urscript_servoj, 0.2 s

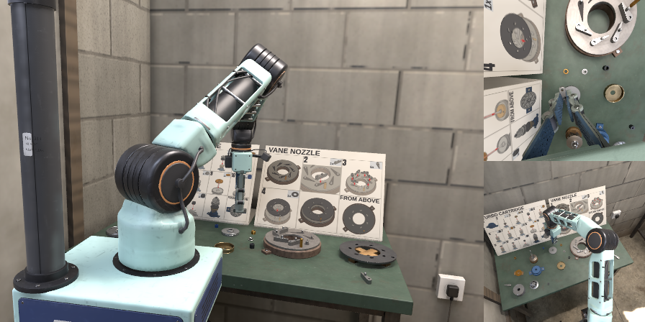R joints 33 53 46 80 -40 63 -86, 612 -60 91, 0 -1 -100, -97 -26 0, 11. Torso joints 371. Base. Camera -580 -229 452, 98 14 -17, 14 -99 4
servoj([0.5748, 0.9236, 0.7948, 1.3995, -0.6978, 1.1045, -1.5010])
rq_move(236)
set_torso([0.371])
set_base([0.000, 0.000, 0.0000])

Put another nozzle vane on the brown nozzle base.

servoj([0.6988, 0.9253, 0.8100, 1.4088, -0.7097, 1.1090, -1.5696])
rq_move(253)
